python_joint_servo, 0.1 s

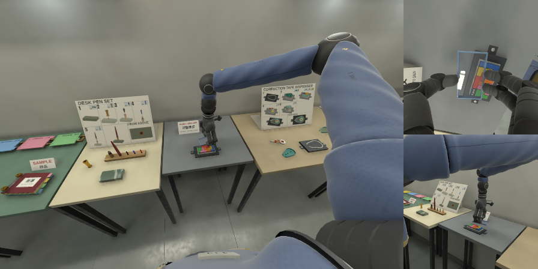R joints 105 37 -115 111 -72 5 -26, 714 -188 842, 1 -1 -100, -99 -14 -1, 48, tips 0 -36 160, 15 35 161, -15 35 161. Torso joints 622. Camera 137 -24 1443, 71 -16 -68, -22 -98 0
arm.servo_j([1.834, 0.651, -2.002, 1.940, -1.251, 0.079, -0.454])
arm.gripper.move(0.048)
arm.move_thumb(0.000, -0.036, 0.160)
arm.move_index(0.015, 0.035, 0.161)
arm.move_middle(-0.015, 0.035, 0.161)
torso.move(0.622)

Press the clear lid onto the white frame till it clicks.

arm.servo_j([1.814, 0.650, -1.983, 2.009, -1.259, 0.055, -0.236])
arm.gripper.move(0.033)
arm.move_thumb(0.000, -0.032, 0.159)
arm.move_index(0.015, 0.031, 0.160)
arm.move_middle(-0.015, 0.032, 0.160)
